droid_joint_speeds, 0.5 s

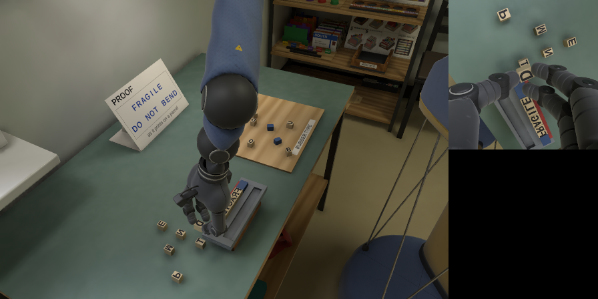R joints 106 6 -117 94 -70 3 -121, 789 72 120, 17 -11 -98, 45 -87 18, 9, tips 0 -16 176, 15 20 179, -15 9 175. Torso joints 666. Camera 783 595 797, -7 -75 -66, -99 14 -4

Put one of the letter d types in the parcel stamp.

[0.01, -0.02, -0.01, 0.29, -0.03, -0.14, 0.30, 1.00, 0.000, 0.000, 0.000, 0.000, 0.000, 0.000, 0.000, 0.000, 0.000, 0.000]
